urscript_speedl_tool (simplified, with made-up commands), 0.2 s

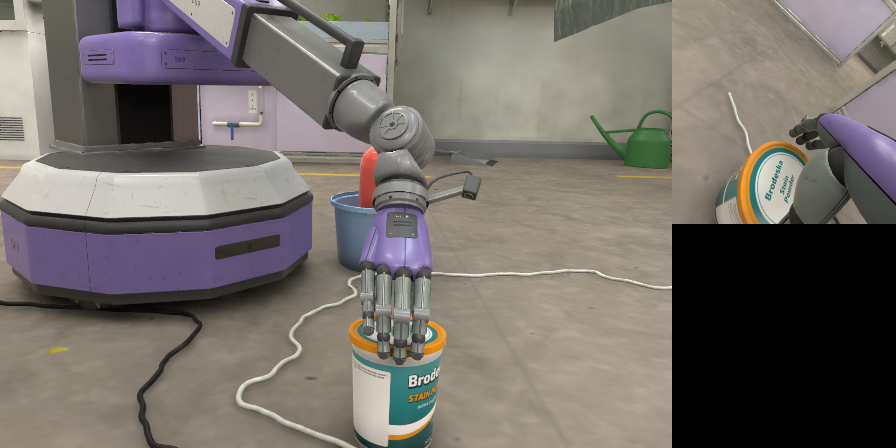R 87 267 607, 0 100 0, -10 0 -99, 93, tips 15 -19 117, 21 113 113, 4 115 118, -12 115 114, -29 111 92. Camera 402, 0 23 97, 100 -2 0

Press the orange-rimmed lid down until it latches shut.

speedl(in_tool([-0.021, -0.013, -0.050, 0.00, 0.00, 0.00]), a=5)
rq_move(0)
set_thumb([0.000, 0.026, 0.015])
set_index([0.000, -0.023, 0.015])
set_middle([0.000, -0.031, 0.015])
set_ring([0.000, -0.025, 0.015])
set_little([0.000, -0.026, 0.021])
